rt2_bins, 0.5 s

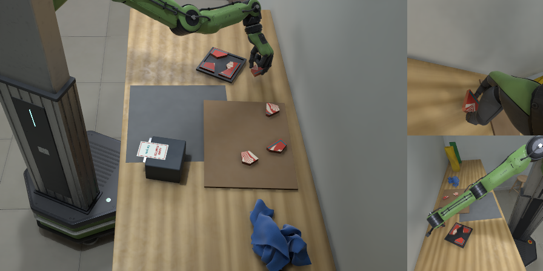R 352 -654 55, -30 8 -95, -34 -94 2, 22, tips 16 21 125, 15 73 126, 6 44 68, -10 41 60. Base. Camera -972 -904 1231, 61 20 -77, 38 -92 6

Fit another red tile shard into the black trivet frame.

0 136 132 138 114 136 192 236 128 128 128 128 128 128 128 128 128 128 128 128 128 128 128
